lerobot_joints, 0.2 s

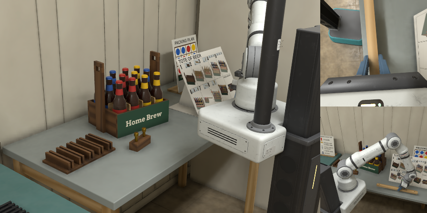R joints 51 56 99 15 48 -165, 385 -328 58, -9 41 -91, 98 21 0, 23. Torso joints 602. Base. Camera -741 1153 733, 71 -61 -35, -65 -76 2
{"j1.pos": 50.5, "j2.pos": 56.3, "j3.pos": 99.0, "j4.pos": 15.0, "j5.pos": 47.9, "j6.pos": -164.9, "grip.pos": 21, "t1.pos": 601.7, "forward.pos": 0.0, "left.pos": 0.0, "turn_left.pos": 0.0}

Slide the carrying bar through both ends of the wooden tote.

{"j1.pos": 49.8, "j2.pos": 50.8, "j3.pos": 99.9, "j4.pos": 14.9, "j5.pos": 52.2, "j6.pos": -162.3, "grip.pos": 0, "t1.pos": 601.8, "forward.pos": 0.0, "left.pos": 0.0, "turn_left.pos": 0.0}
